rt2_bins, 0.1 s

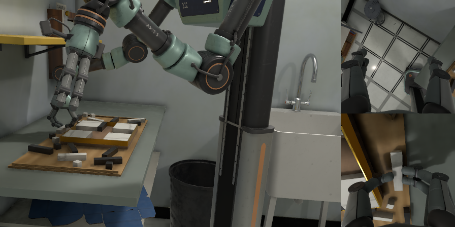R 461 -491 24, 0 0 -100, 84 -55 0, 14, tips 0 -17 129, 12 14 131, -12 14 130. L 546 243 289, 36 16 -92, 3 -99 -16, 126, tips 0 75 145, 12 -74 147, -12 -74 147. Base. Camera 614 866 410, -43 -88 -22, -90 42 6

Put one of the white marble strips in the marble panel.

0 128 128 133 128 128 128 255 128 128 128 128 128 128 128 128 128 128 128 128 128 128 128 0 128 128 128 128 128 128 128 128 128 128 128 128
